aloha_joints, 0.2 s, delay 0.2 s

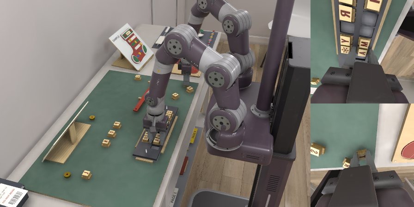R joints 34 13 45 103 0 18 -40, 320 -361 33, 0 0 -100, 12 -99 0, 23. L joints -13 13 39 113 0 16 -77, 337 122 44, -1 0 -100, -100 0 1, 39. Torso joints 690. Base. Camera 21 1082 991, 25 -76 -60, -95 -30 -2
[-0.235, 0.221, 0.678, 1.977, 0.006, 0.271, -1.342, 0.41, 0.585, 0.233, 0.779, 1.803, -0.005, 0.321, -0.702, 0.24, 0.690, 0.000, 0.000, 0.000]

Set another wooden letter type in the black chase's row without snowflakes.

[-0.234, 0.166, 0.645, 2.006, 0.004, 0.330, -1.315, 0.41, 0.582, 0.166, 0.749, 1.844, -0.004, 0.368, -0.700, 0.21, 0.690, 0.000, 0.000, -0.001]
